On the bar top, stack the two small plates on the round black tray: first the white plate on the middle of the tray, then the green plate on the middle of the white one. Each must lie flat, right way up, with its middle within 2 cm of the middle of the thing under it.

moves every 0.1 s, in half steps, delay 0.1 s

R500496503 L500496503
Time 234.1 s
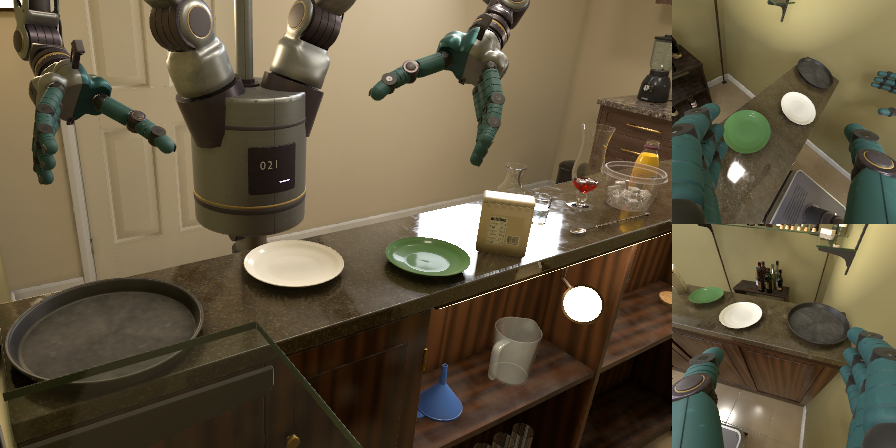C523 R394579514561547437430495429202t500381732i537616735m500616735r463616735e351430596 L550559530449558436414465537202t500620732i537383734m500383734r463383734e553437661

R507498496 L501496504
R520500486501502501500
R537506472504504504500 L504494507
R551508458507504507500 L506492511
R567510449508506509500 L508490514
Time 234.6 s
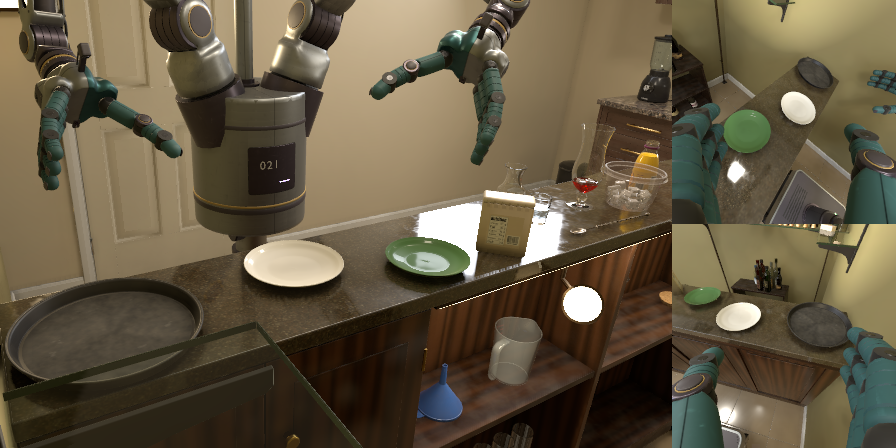C523 R399581509560549437429496430202t500381732i537616735m500616735r463616735e352431594 L551558530449558436414465537202t500620732i537383734m500383734r463383734e553437661

R583510445511510511500 L507488516
R593512449511512514500t500501500i500499500m500499500r500499500 L508486517
R600510456513512516500t500505502i500497501m500497501r500497501 L511484520
R594508467513510516500t500502500i500499500m500499500r500499500 L512482519
R585504479513510513500t500505502i500497501m500497501r500497501 L511484517
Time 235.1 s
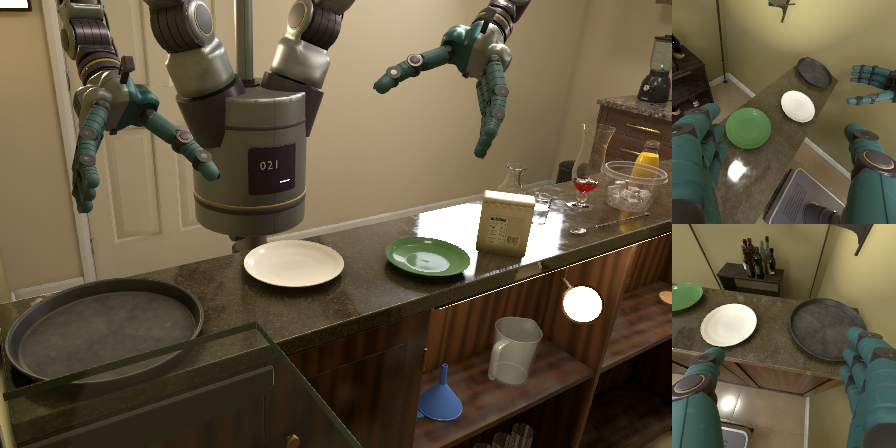C523 R422586493549562439424496435202t500383733i537615735m500615735r463615735e360430589 L553556534449558436414465537202t500620732i537383734m500383734r463383734e552436664

R577504487510510510500t500500499i500499499m500499499r500499499 L508486517
R558502494506506509500t500502500i500499500m500499500r500499500 L505488514
R535500499503502506500t500497498i500501499m500501499r500501499 L504492510
R518498502503502503500t500498499 L501494507
R514498503 L500494506
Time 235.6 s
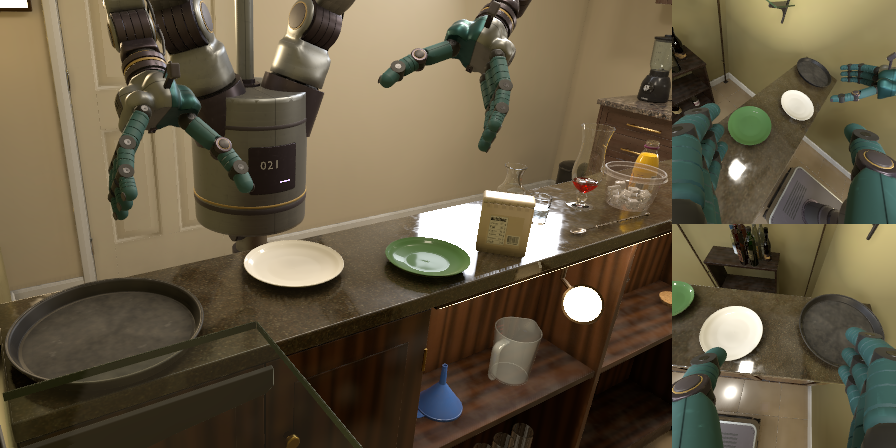C523 R437588490540570441420495440201t500384732i537614735m500614735r463614735e369429584 L555553537449558436414465537202t500620732i537383734m500383734r463383734e552434667

R516498502501500501500 L500494506
R516498502501500501500 L501494504
R517498500501502501500 L501494504
R517500500503502503500e534498489 L501494504
R516500502e547494491 L501494507
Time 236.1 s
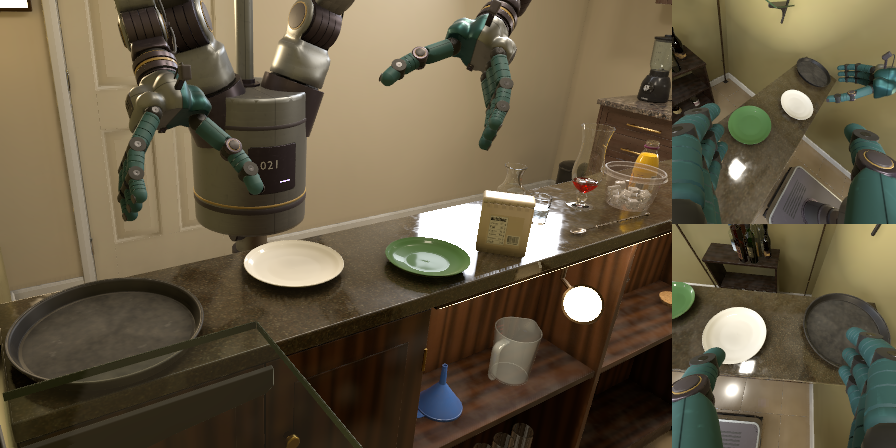C523 R441589490538572442420495441202t500383732i537614734m500614734r463614734e372429583 L555553538449558436414465537202t500620732i537383734m500383734r463383734e552434667

R517498500500502503500e550492494
R514496500501504504500e548492495 L503494506
R516498502e547494496 L501494504
R517498500503502503500e547494496 L501494504
R516500502503502503500e550496496 L500496506
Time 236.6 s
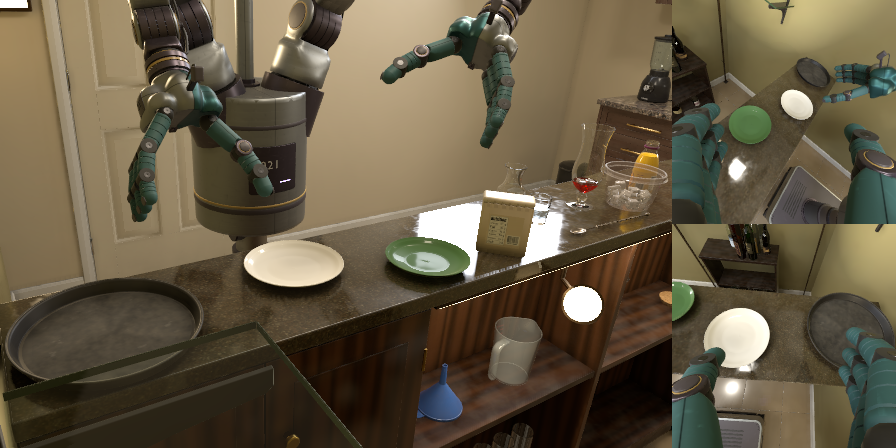C523 R445590490536574443419494442202t500383732i537614734m500614734r463614734e383427583 L556552539449558436414465537202t500620732i537383734m500383734r463383734e551434668

R520498500503502503500e558494497 L501494507
R524500502501502504500e568494498 L503494509
R528500500503504506500e574496501 L503492509
R530500502503504506500e573496504 L501492507
R528500503503504503500e571498504 L501492507
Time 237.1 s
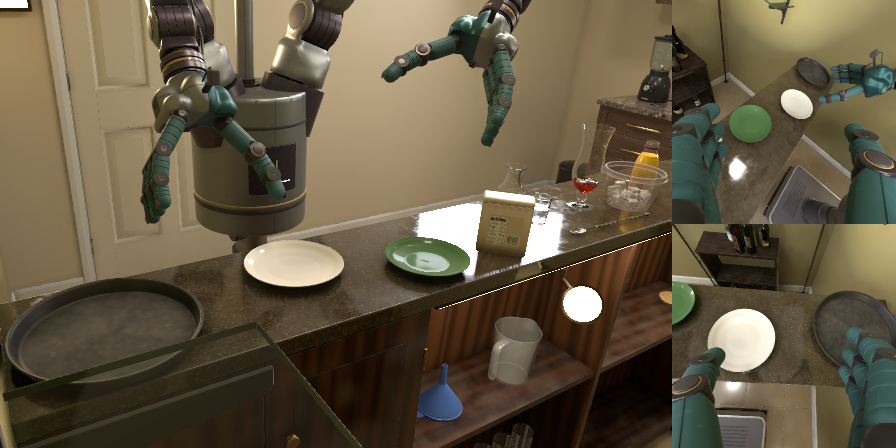C523 R452590489533577445418494443202t500383732i537614734m500614734r463614734e396425583 L557551540449558436414465537202t500620732i537383734m500383734r463383734e551433669

R525502503503504503500e569500505 L501492507
R525500500503504506500e566502505 L501492507
R534502500503504506500e576504507 L503492509
R558508502507506507500e607508510 L504490513
R578518502508508509500e634518515 L507488516
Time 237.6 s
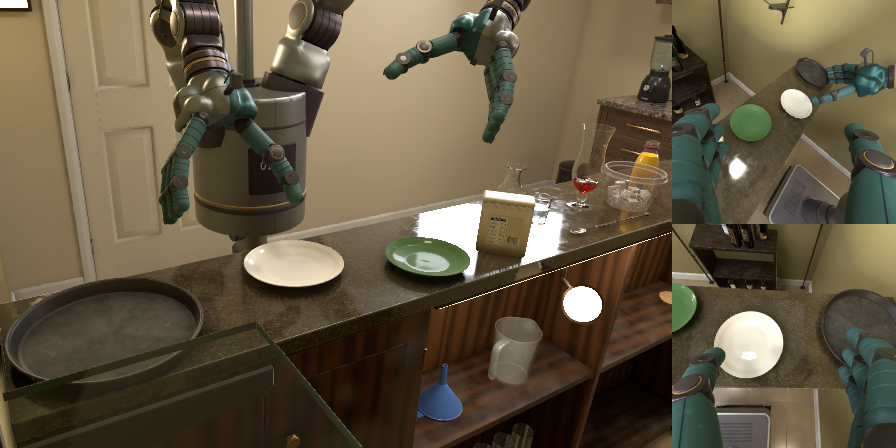C523 R460592489528580447416494446202t500383732i537614734m500614734r463614734e412424586 L558550541449558436414465537202t500620732i537383734m500383734r463383734e551433670

R592526500508508511500e648530515 L510486516
R596538501508506511500e648542509 L510486516
R583548500506506509500e629550500 L507486513
R562554498501504504500e603552491 L503488511
R537548498499500501500e575546488 L497492508
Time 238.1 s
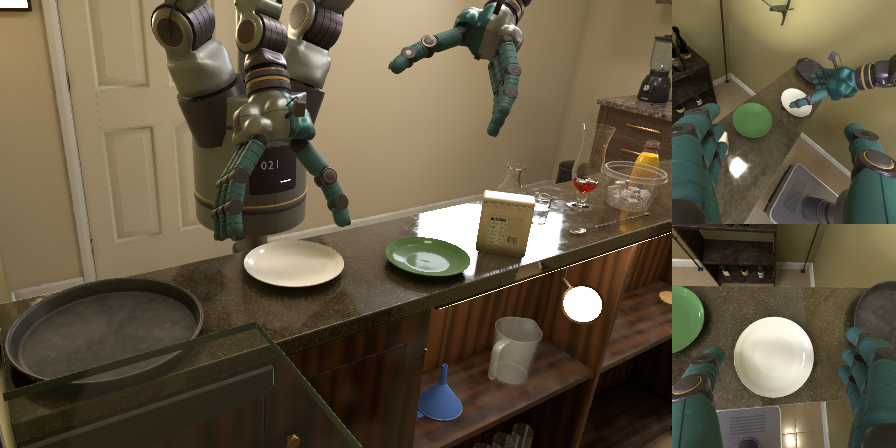C523 R484602489517586453413491451202t500383732i537614734m500614734r463614734e445432588 L561547545449558436414465537202t500620732i537383734m500383734r463383734e550432673

R517534497e552534488 L496490504
R504518501e528522489
R499506501e510510490
Re502506493 L497498503
hold
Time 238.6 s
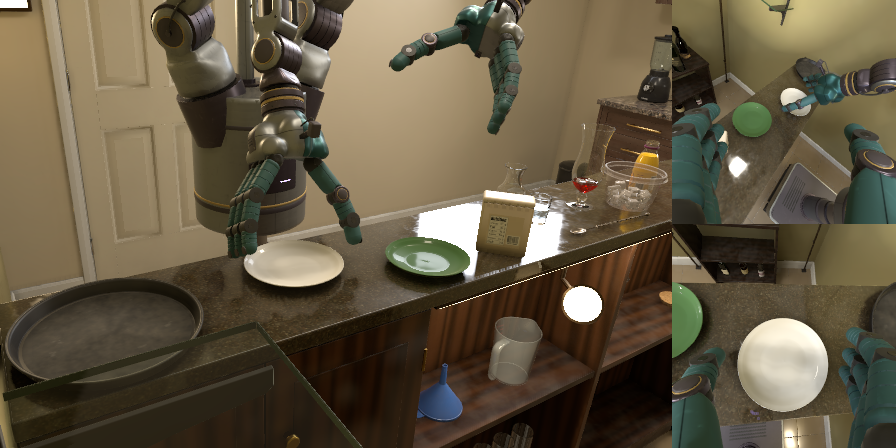C523 R488609488517586452413490451202t500383732i537614734m500614734r463614734e457439587 L561546546449558436414465537202t500620732i537383734m500383734r463383734e550431674

hold
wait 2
R496496501
R494494503 L492494500
R493494501
hold
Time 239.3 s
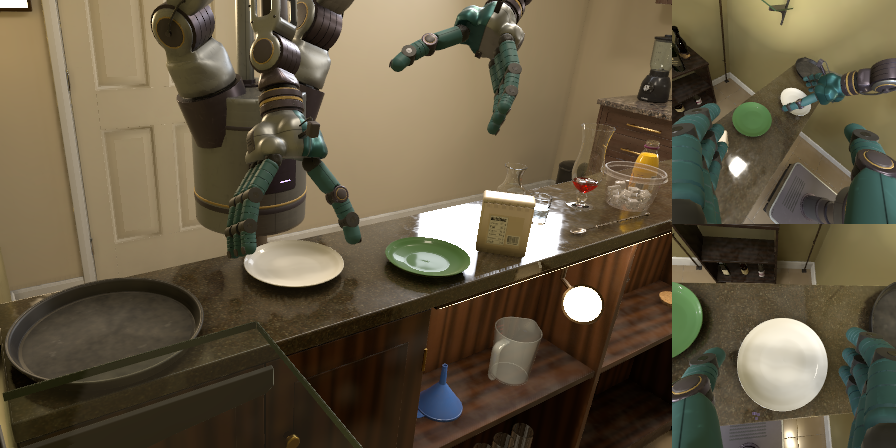C523 R488609488518586452413490451202t500383732i537614734m500614734r463614734e457439587 L561546546449558436414465538202t500620732i537383734m500383734r463383734e550431674

hold
hold
R499498501
R500502500
R501506496
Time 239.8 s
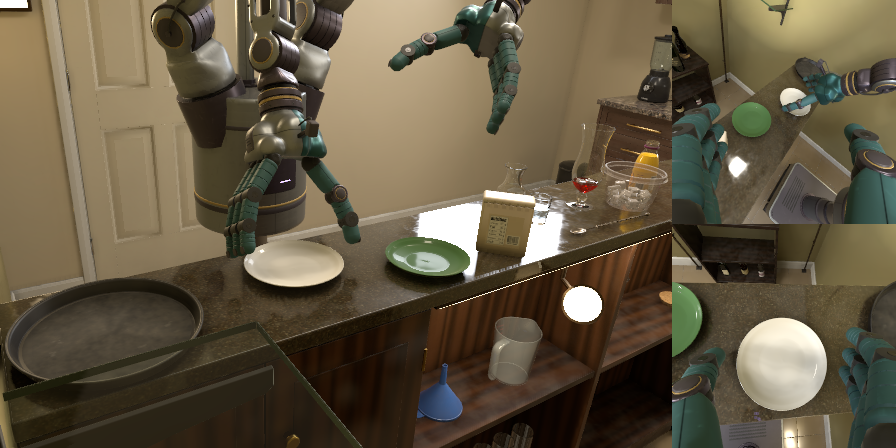C523 R487609488518586452413490451202t500383732i537614734m500614734r463614734e457438587 L560546546449558436414465538202t500620732i537383734m500383734r463383734e549431674

R503506494e510514487
R503506494e511512489
R500506497e513512490
R499506501e514514492
R499508501e514514495
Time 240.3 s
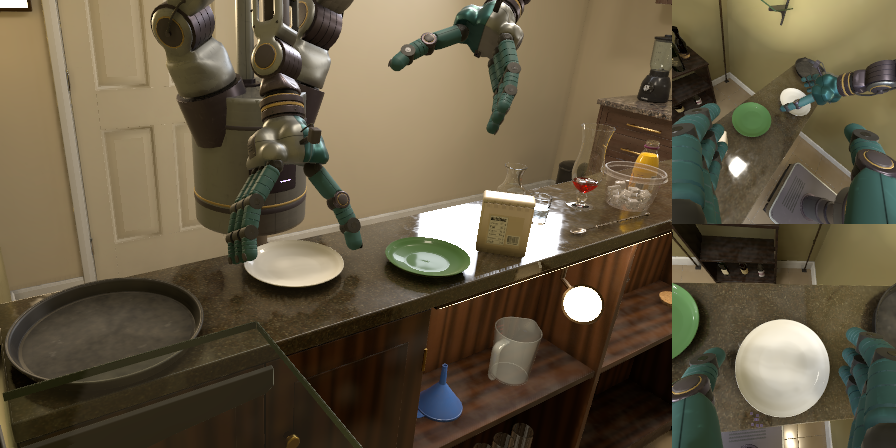C523 R488612487518586452413490451202t500383732i537614734m500614734r463614734e459441585 L560546546449558436414465538202t500620732i537383734m500383734r463383734e549431674

R499508501e516516496
R496508501e518514496
R496506501e518514496
R496508501e518516496
R497508500e518516496 L496496501
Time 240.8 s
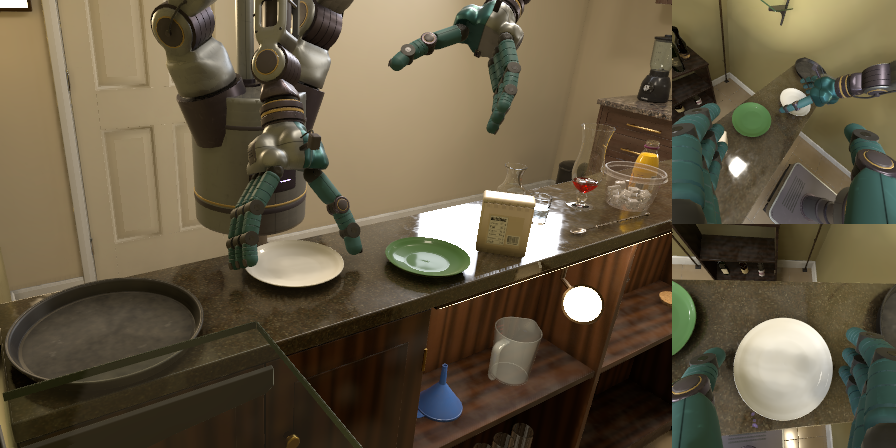C523 R489615487518586452413491451202t500383732i537614734m500614734r463614734e463443585 L560546546449558436414465538202t500620732i537383734m500383734r463383734e549431674

R497508500e518516496
R499508501e514514495
R496510501e513516493
R496508501e513514493
R496508501e511514492
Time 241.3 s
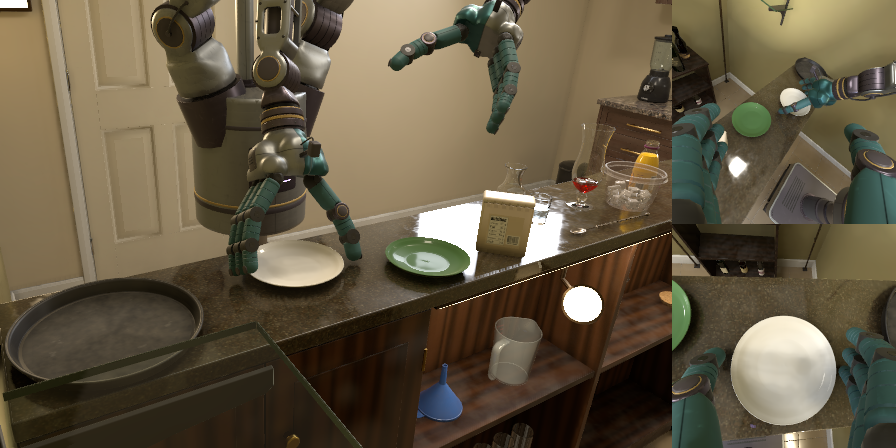C523 R489618487518586452413491451202t500383732i537614734m500614734r463614734e466446585 L560546546449558436414465537202t500620732i537383734m500383734r463383734e549431674

R496508501e511514492
R497508500e510514493
R499496501e501504496
R499494501t500501500e503502500
Re511506503
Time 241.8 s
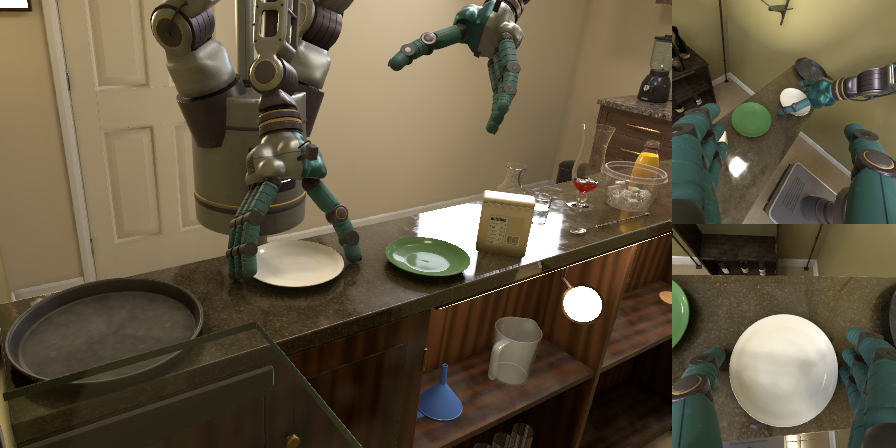C523 R488619487519586453413492451202t500383732i537614734m500614734r463614734e466447584 L560546546449558436414465538202t500620732i537383734m500383734r463383734e549431674

hold
hold
hold
Rt500505500i500494500m500494500r500494500
Rt500511500i500489500m500489500r500489500e506506497
